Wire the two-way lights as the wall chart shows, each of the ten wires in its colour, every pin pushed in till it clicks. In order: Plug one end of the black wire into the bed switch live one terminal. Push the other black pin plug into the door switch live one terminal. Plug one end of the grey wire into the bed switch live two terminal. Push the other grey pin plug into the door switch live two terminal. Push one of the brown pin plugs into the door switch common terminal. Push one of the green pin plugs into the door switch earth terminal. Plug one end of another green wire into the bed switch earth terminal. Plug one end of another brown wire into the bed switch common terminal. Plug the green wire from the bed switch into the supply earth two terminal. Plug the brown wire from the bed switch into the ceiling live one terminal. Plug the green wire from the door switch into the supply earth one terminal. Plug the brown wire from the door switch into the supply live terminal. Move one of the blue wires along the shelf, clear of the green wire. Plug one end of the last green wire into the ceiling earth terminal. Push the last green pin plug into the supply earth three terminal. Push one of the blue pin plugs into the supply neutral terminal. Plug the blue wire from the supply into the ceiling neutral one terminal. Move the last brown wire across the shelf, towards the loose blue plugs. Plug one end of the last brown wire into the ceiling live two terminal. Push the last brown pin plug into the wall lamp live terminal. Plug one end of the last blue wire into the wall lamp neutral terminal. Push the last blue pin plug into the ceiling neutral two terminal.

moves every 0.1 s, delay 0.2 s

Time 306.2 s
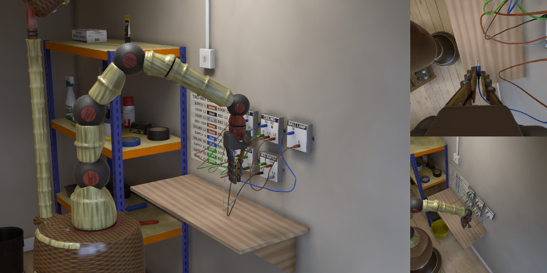C514 R529655743497600509593499537010e436545722

R506447513503531501500
R509450518503532500500
R515455524503533500500
R519459530503532499500
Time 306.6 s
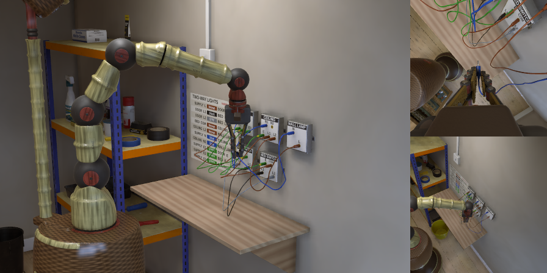C514 R531632748501599512600500493010e429541721

R522466535503532499500
R525471538503531498500
R527476539503530498500
R528481538503528498500
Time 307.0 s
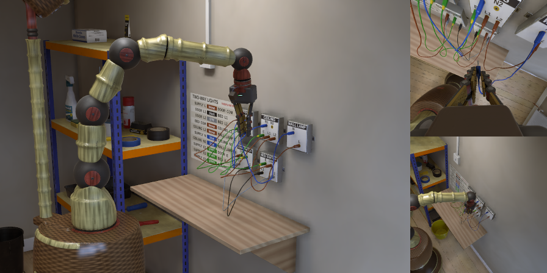C514 R540617761508599513585500448010e432541724

R527497534502521498500
R525512527502513498500
R518517517
R510513508501502499500
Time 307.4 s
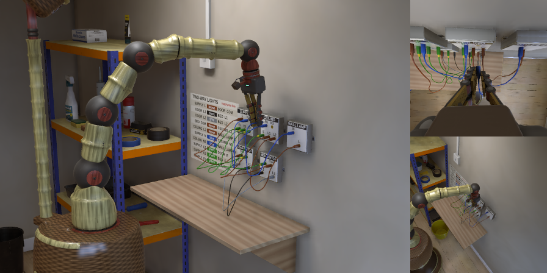C514 R552613777514598511562500422010e442544732

R502506502
hold
R498498499
hold
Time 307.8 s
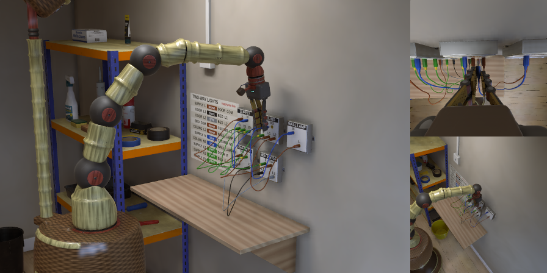C514 R557618781515598512559500419010e447547735

hold
hold
hold
R498498499
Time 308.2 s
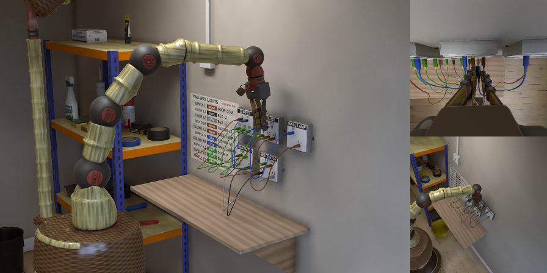C514 R557618781515598512559500419010e448547735

hold
hold
hold
R501499502
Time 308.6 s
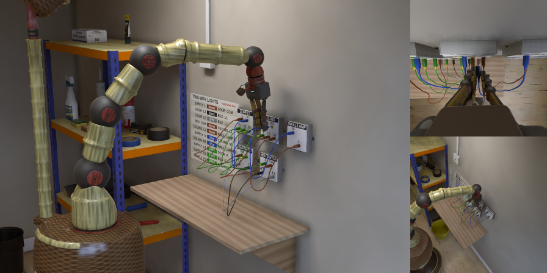C514 R557618780515598512559500419010e447547735

R503500503
R504500504
R503499503
R501498502
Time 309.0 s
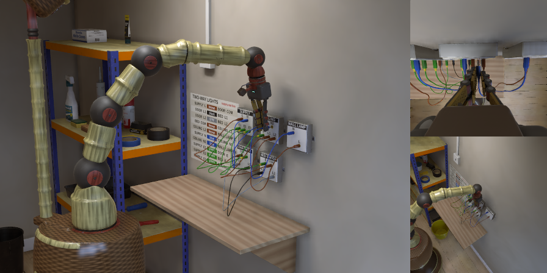C514 R558618781515598511559500419010e449548735

R501498502
R502498502
R503498503
R504498503
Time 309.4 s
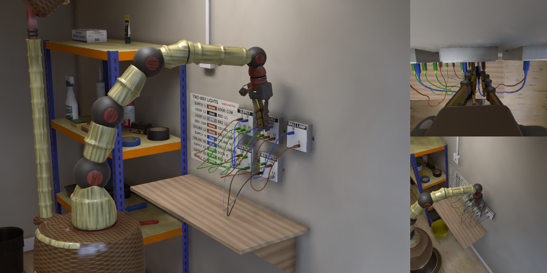C514 R559618782515598512559500419010e450549736

R504498503
R504498503
R505498504
R506499505
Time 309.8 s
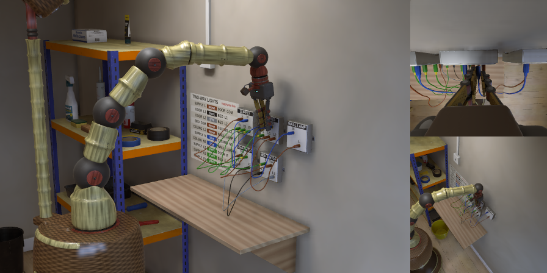C514 R560618783514598511559501420010e452550737

R507499505
R508499506
R509499507
R508498505
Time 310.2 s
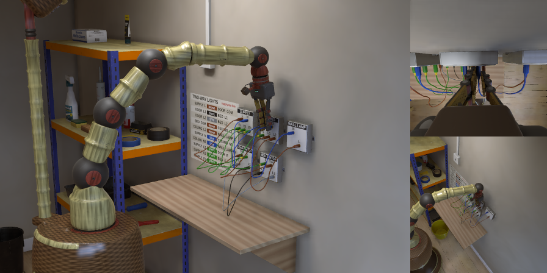C514 R561618783514598511559501420010e454551738

hold
R502498501
R499498499
R498498499501501498500
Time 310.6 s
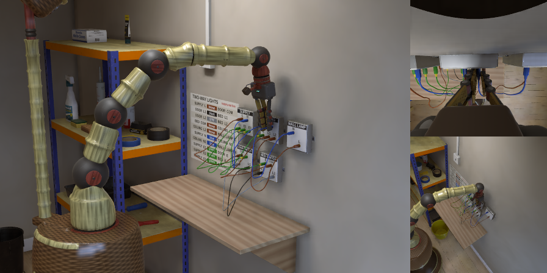C514 R562618784513599511559501420010e456552738

hold
hold
R498498499500500499511
hold
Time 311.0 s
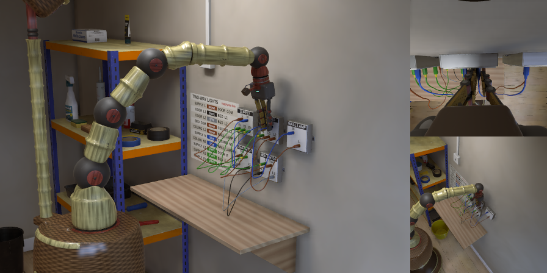C514 R562619784515598511559500419010e453551737

hold
hold
R498498499
hold
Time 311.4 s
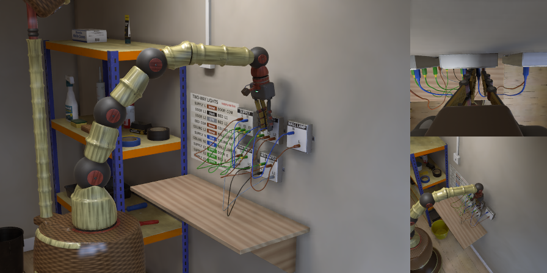C514 R562619784515598511559500419018e453550737

R497497499
R493493496
R487487492500500500529
R477476485
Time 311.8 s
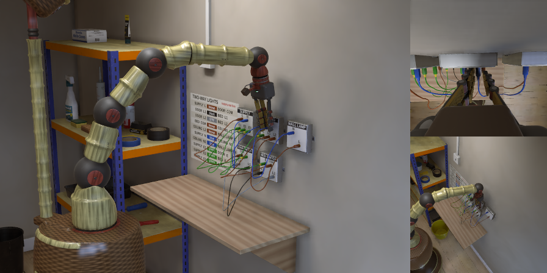C514 R561618784516598511559500419021e452550737

R468467478
R462462474
R460462473
R462464475
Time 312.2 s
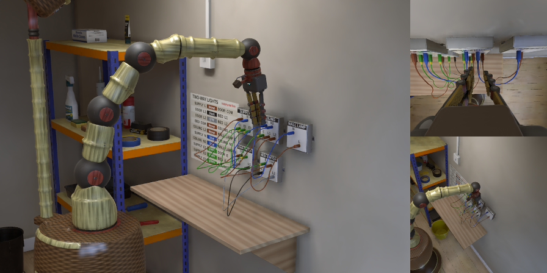C514 R551608776516598511559500419028e443545733

R466467477
R475475483
R483483489
R492492495
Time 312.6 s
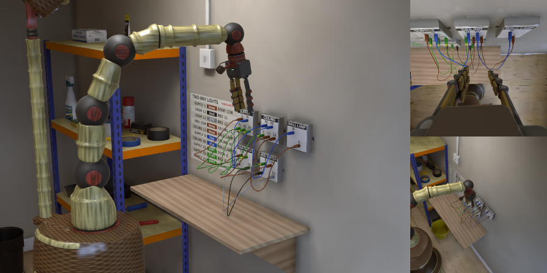C514 R537594766516598512559500419051e427538726

hold
hold
hold
R497497499
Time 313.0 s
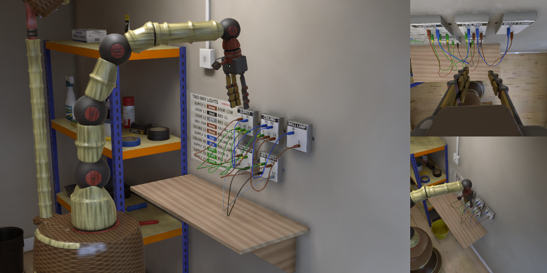C514 R534591764516598511559500419051e424537724

hold
R497497499
R497497500
R497497500
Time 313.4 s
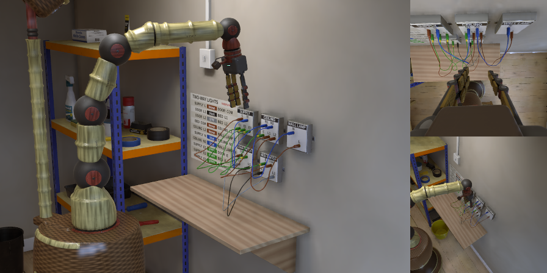C514 R534591764516598511559500419051e424537724

hold
hold
hold
hold
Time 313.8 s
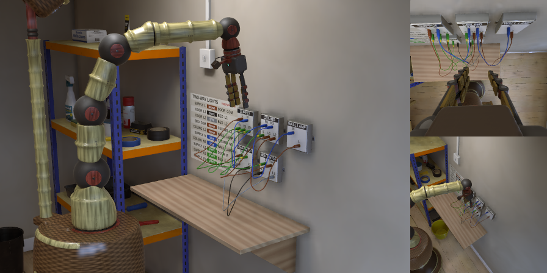C514 R533591764515598511559500419051e423537724

hold
hold
hold
hold
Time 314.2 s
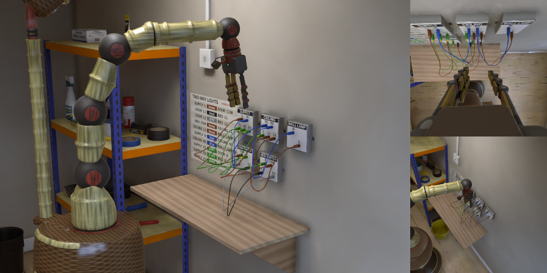C514 R533591764515598511559500419051e423537724

hold
hold
hold
hold
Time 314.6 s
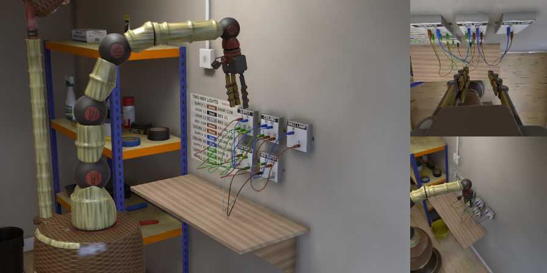C514 R533591764515598511559500419051e423537724

done
